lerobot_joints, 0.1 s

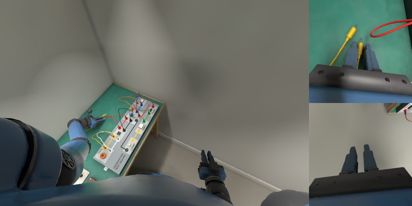R joints 0 -62 144 -1 -21 1, 283 -216 274, 87 0 -49, 0 100 0, 18. L joints 52 25 38 48 -65 77, 493 503 18, 60 -33 -73, -48 -88 1, 18. Torso joints 824. Base. Camera 101 11 919, 57 9 -82, 16 -99 0
{"right_j1.pos": -0.4, "right_j2.pos": -61.6, "right_j3.pos": 143.7, "right_j4.pos": -0.9, "right_j5.pos": -21.3, "right_j6.pos": 1.0, "right_grip.pos": 20, "left_j1.pos": 52.2, "left_j2.pos": 25.4, "left_j3.pos": 38.1, "left_j4.pos": 48.1, "left_j5.pos": -65.2, "left_j6.pos": 77.4, "left_grip.pos": 20, "t1.pos": 824.2, "forward.pos": 0.0, "left.pos": 0.0, "turn_left.pos": 0.0}

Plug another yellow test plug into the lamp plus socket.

{"right_j1.pos": -0.5, "right_j2.pos": -61.5, "right_j3.pos": 143.7, "right_j4.pos": -1.2, "right_j5.pos": -21.4, "right_j6.pos": 1.3, "right_grip.pos": 20, "left_j1.pos": 52.1, "left_j2.pos": 25.4, "left_j3.pos": 37.7, "left_j4.pos": 48.2, "left_j5.pos": -64.9, "left_j6.pos": 77.2, "left_grip.pos": 0, "t1.pos": 824.1, "forward.pos": 0.2, "left.pos": 0.0, "turn_left.pos": 0.0}
